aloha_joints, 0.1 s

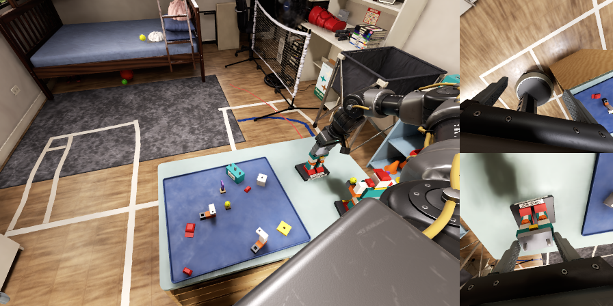R joints 68 80 -96 71 -48 3 99, 429 -717 146, 25 -7 -97, 27 96 0, 68. L joints 117 48 -126 133 -67 3 -162, 399 320 299, 0 -1 -100, 48 -88 1, 110. Torso joints 801. Base. Camera 117 -45 778, 58 -39 -72, -56 -83 0
[2.040, 0.840, -2.195, 2.313, -1.166, 0.057, -2.829, 1.00, 1.180, 1.388, -1.669, 1.231, -0.835, 0.049, 1.731, 0.62, 0.801, 0.000, 0.000, 0.000]

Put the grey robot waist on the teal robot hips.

[2.040, 0.840, -2.195, 2.313, -1.166, 0.057, -2.830, 1.00, 1.180, 1.388, -1.669, 1.232, -0.835, 0.049, 1.731, 0.69, 0.801, 0.000, 0.000, 0.000]
